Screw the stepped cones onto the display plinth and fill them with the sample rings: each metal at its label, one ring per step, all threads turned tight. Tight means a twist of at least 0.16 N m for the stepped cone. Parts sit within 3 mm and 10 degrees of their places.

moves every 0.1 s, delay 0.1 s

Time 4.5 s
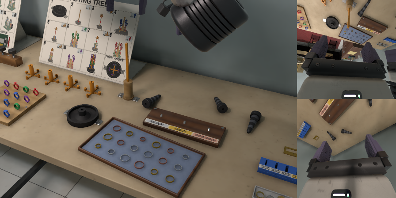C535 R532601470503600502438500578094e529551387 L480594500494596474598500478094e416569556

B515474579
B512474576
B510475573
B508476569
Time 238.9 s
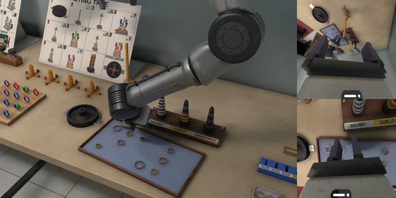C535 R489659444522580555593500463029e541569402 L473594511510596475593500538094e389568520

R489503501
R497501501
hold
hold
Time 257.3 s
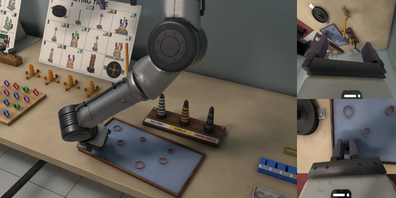C535 R462666431522581555593500462017e512574399 L473594511510596475593500538094e389568520

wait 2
R504492501
R511483504e522497495
R525479509e536494495
R537478514
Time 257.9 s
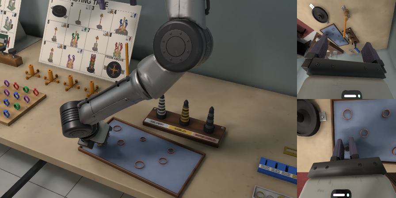C535 R465662432522581554593500462017e520572397 L473594511510596475593500538094e389568520

R543479516
R544480517
R545481519
R545481518
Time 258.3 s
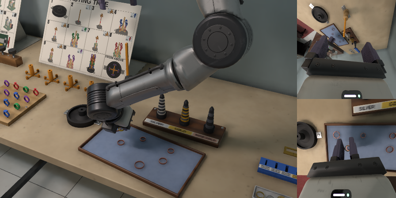C535 R483652439522581554593500462017e540567395 L473594511510596475593500538094e389568520

R544482517500500499500
R544482517
R544482518
R545483517
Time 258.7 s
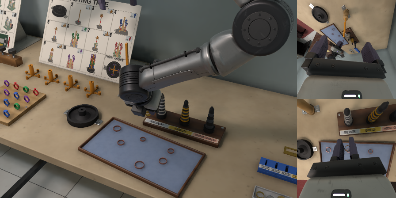C535 R501645445522581554593500462017e553561396 L473594511510596475593500538094e389568520

R546487517
R544491517e532479511
R535495514
R525499510
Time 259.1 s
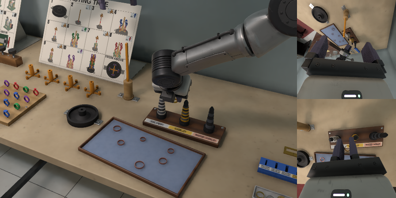C535 R523639453522581554593500463017e571550400 L473594511510596475593500538094e389568520

R512501504
R504500502
hold
hold
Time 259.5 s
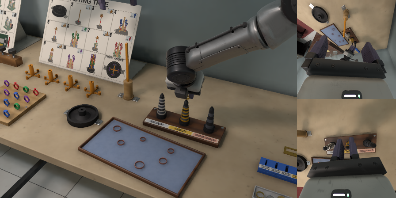C535 R527639455522581554593500462017e572549401 L473594511510596475593500538094e389568520

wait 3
R500501500498500501500
R500503500496500502500
R501506501493500503500
R501508501491500503500
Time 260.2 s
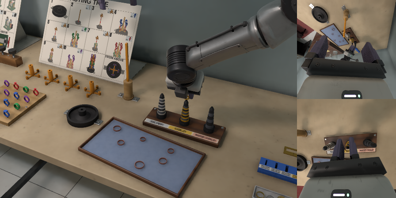C535 R527640455521583552593500462017e573549401 L473594511510596475593500538094e389568520

R501507501492500503500
R500505501495500502500
R500505500497500501500
R500505500
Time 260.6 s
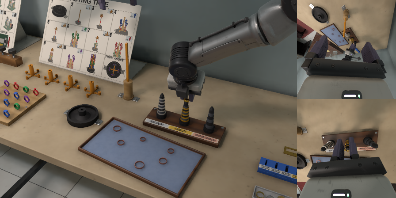C535 R528643455517589542593500462017e574549404 L473594511510596475593500538094e389568520

R499503499502500499500
R499501498506500498500
R499501498511500496500
R499501499514500495491
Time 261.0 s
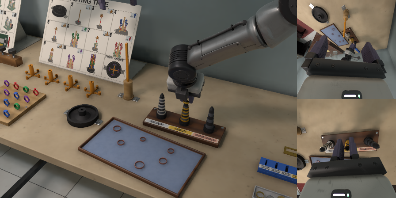C535 R527644455519586547593500463017e571550402 L473594511510596475593500538094e389568520

R500503499511500496491
R500505500506500498491
R500503500502500499500
R500501500
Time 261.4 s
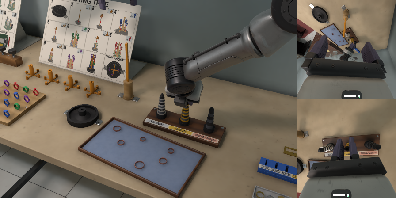C535 R527646455523578558593500463017e568552400 L473594511510596475593500538094e389568520

hold
hold
hold
hold
R500500500500500500510
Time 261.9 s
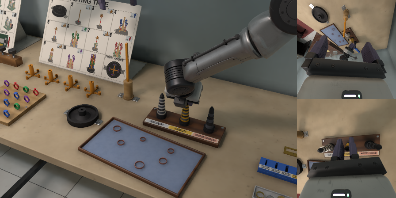C535 R527646455524578558593500463016e568552400 L473594511510596475593500538094e389568520

hold
hold
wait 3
R496499489
R491498477
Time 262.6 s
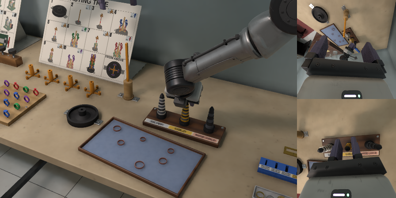C535 R527646454524578558593500463026e568552399 L473594511510596475593500538094e389568520

R484499465
R478502459500500500510
R471509458499500500500
R466516461498500501500
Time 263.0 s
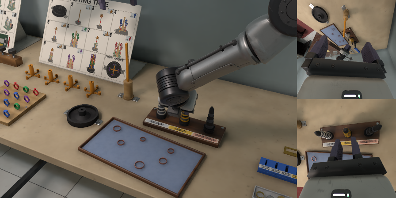C535 R519646439524578558593500463026e562553392 L473594511510596475593500538094e389568520

R464519464e470516491
R465519465498500500500
R464519464498500501500
R466518465498500501500
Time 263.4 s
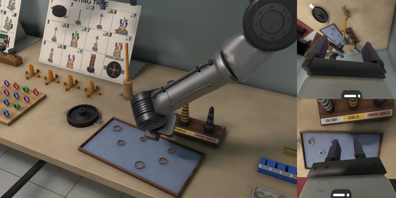C535 R503654423523580556593500463036e547560388 L473594511510596475593500538094e389568520

R472515472
R480511481
R490506490499500500500
hold
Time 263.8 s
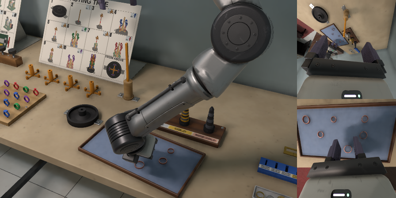C535 R492660412522580555593500463036e537563386 L473594511510596475593500538094e389568520

R501500500
hold
hold
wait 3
R501506500
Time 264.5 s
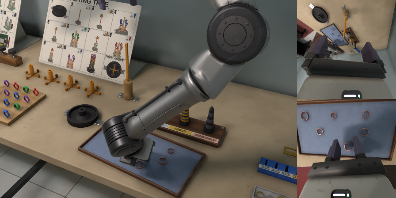C535 R492660412522581554593500463036e537563386 L473594511510596475593500538094e389568520

R501512500
R500514500
R499513500
R500508500
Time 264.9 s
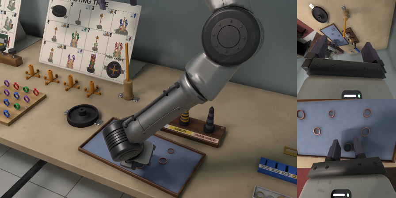C535 R492665412522581555593500463036e534565388 L473594511510596475593500538094e389568520

R500503500
hold
R500500499500500500488
hold
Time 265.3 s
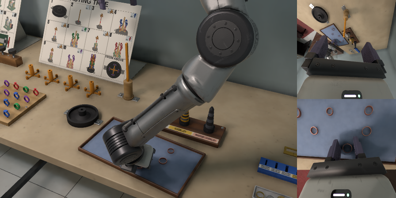C535 R492667412522581555593500463036e533565389 L473594511510596475593500538094e389568520

R500500500
hold
hold
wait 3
R505490503
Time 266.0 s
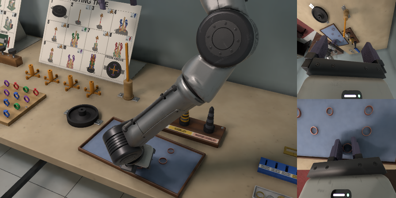C535 R492667412522581555593500463027e533565389 L473594511510596475593500538094e389568520

R511480507
R524476515
R534476523
R541476528e544482508
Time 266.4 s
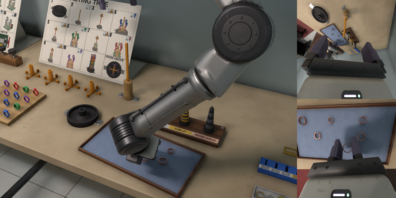C535 R499658416522581554593500463027e547559387 L473594511510596475593500538094e389568520

R541477527
R541478528
R541479527
R541479528500500500500
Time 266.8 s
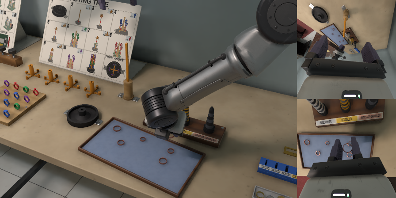C535 R518648428522581554593500463027e564550391 L473594511510596475593500538094e389568520

R541480527
R542483528
R542488528
R535494524
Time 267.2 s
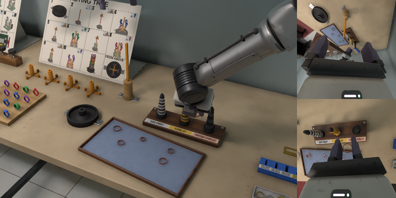C535 R534641438522581554593500463027e575542394 L473594511510596475593500538094e389568520

R524498516
R512499508
hold
hold
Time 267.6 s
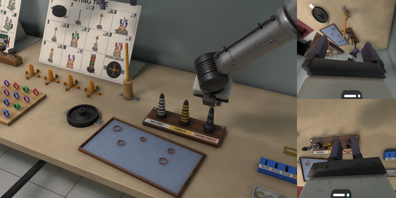C535 R545639446522581554593500463027e580537398 L473594511510596475593500538094e389568520

hold
hold
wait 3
R500510500498500501500
R500520500496500502500
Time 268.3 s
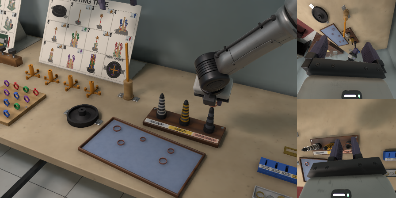C535 R545641446522582553593500463027e580538398 L473594511510596475593500538094e389568520

R500528501495500502500
R501531501494500502500
R501529501495500502500
R501523501496500502500
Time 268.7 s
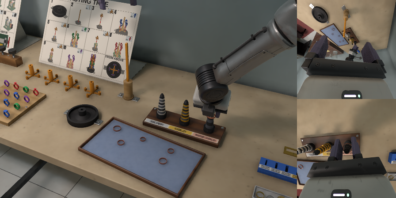C535 R546653446519586547593500463027e576545401 L473594511510596475593500538094e389568520

R500515500497500501500
R501508501
R500504500501500499500
R500501499503500499500
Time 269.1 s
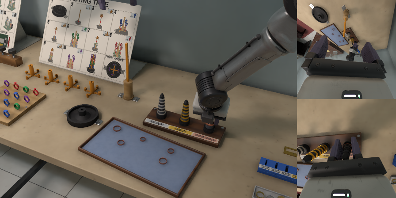C535 R545658446518587545593500463027e574548402 L473594511510596475593500538094e389568520

R500501499508500497500
R500502499513500494490e488508493
R500503499511500496490
R500504500505500498490
